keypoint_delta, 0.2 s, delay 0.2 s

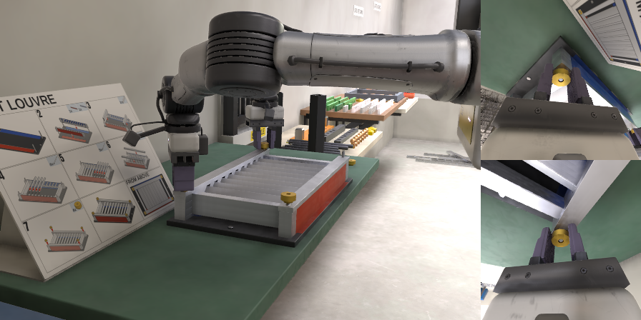R 68 279 1412, 0 100 0, -97 0 -25, 26. L -109 279 1005, 0 100 0, -19 0 98, 27. Base. Camera 365, 0 23 97, 100 -2 0

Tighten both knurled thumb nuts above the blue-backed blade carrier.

R500500500484500468516500532 L500500501530500481468500518 B500500500
